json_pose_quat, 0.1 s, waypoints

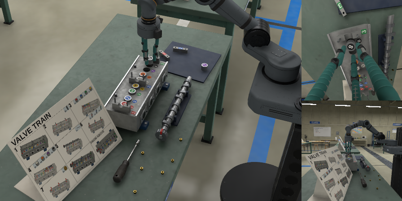R 640 2 151, 0 0 -100, -86 -51 0, 37. Base. Camera 61 1521 1320, 26 -70 -66, -94 -35 1
{"arm": {"position": [0.640, 0.002, 0.151], "rotation": [0.002, 0.868, -0.496, 0.001], "gripper": 0.037}, "base": [0.000, 0.000, 0.000]}

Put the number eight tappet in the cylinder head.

{"arm": {"gripper": 0.031}}
